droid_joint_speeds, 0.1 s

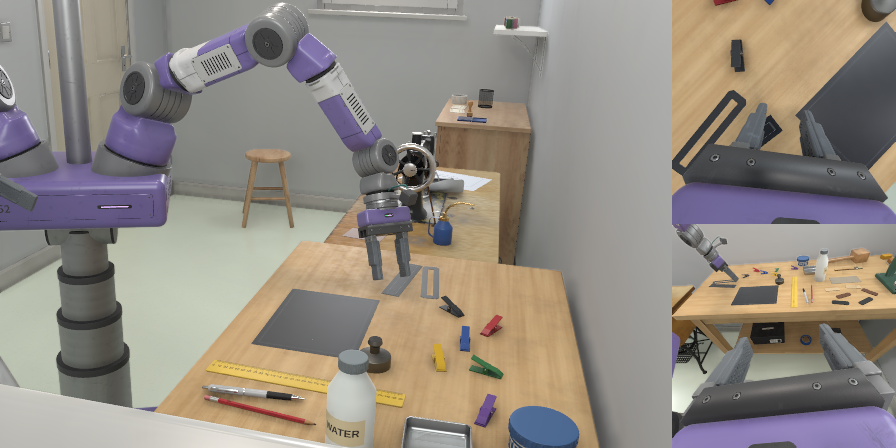R joints 6 30 -8 138 92 50 1, 385 -39 1057, 33 86 -40, 94 -31 10, 94. L joints 38 46 -39 92 78 37 65, 334 616 896, 43 8 -90, 18 -98 -1, 47. Torso joints 312. Camera 1486 264 1389, -93 19 -32, 19 98 4

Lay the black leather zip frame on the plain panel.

[0.00, 0.00, 0.00, 0.00, 0.00, 0.00, 0.00, 0.00, 0.49, 0.28, -0.05, -0.83, -0.48, 0.76, -0.16, 0.50, 0.000]
